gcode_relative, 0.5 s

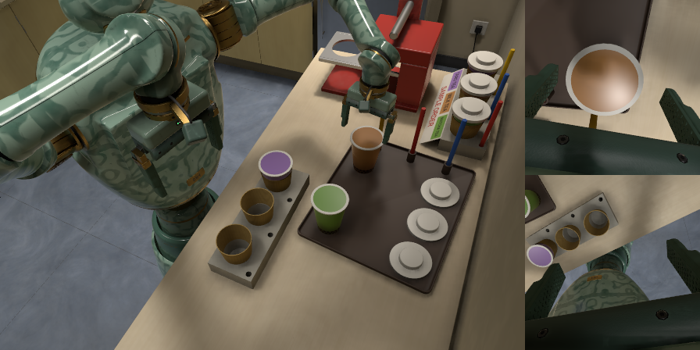R 391 -126 470, 0 0 -100, 0 -100 0, 110. L 418 378 157, 0 -11 -99, -100 -8 1, 110. Base. Camera 794 -328 936, -49 42 -77, 74 66 -11

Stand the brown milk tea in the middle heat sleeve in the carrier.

T2 G91 G1 X3.3 Y4.9 Z-4.0 A0.0 B-0.2 C0.7 S110.0
